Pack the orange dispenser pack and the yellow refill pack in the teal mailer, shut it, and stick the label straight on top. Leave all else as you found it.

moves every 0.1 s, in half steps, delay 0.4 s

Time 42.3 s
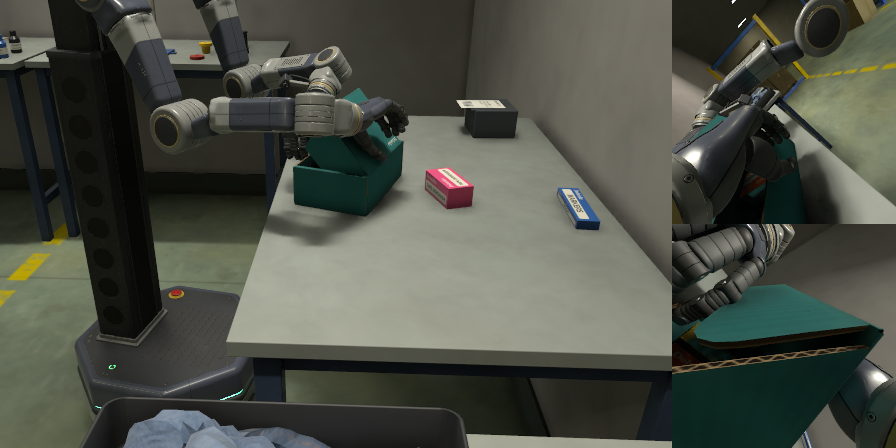C526 R525596543557576532525447581045t517516624i521576625m504577625r487577621l472579609e427589537 L483608552496590457538542583030t515476624i521430626m504430625r488430622l469429609e444594644

R473496510
R476510511t502501501 Lr499501499l500500499
R476520511t505501501
R478526510t509500501 Ll499499500
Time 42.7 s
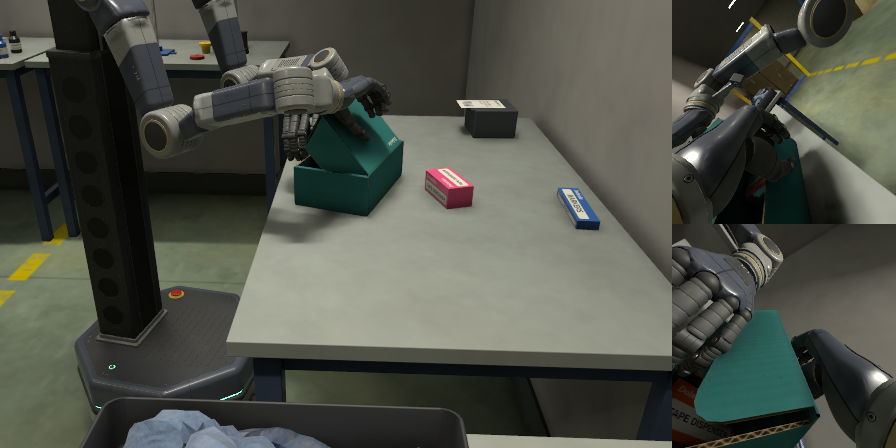C526 R517588546557576532526447581045t514517624i521576625m504577625r487577621l472579609e422592538 L483608552500589455540541582030t515476624i521430626m504430625r488429622l471430609e443594644

R480530510t512498501 L503494501r499502500
R480534510501500502500t515497501 L493492504l496497501
R482536509t517495502 L481492512r499502501l496496500
R485538510t519493502 L471488525l495496500
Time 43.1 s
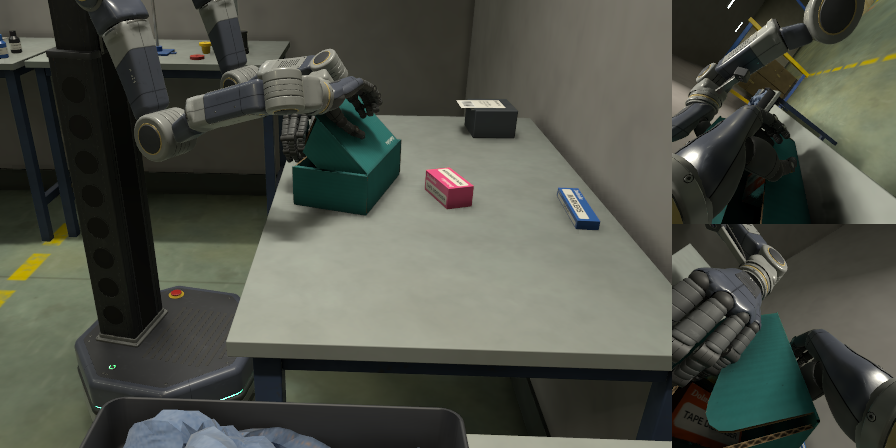C526 R513590547557576532525447581041t506520624i521576625m504577625r487577621l472579609e419594540 L482609553499590455541541582030t515476624i521430626m504430625r488429621l476432608e442595644

R490542511t521489502 L473482539r501500500l495495500
R493542512t522486502 L481490548l498499500
R495544510t524484502 L496490550r501499500l500501500
R499520503t515487501 L501490542
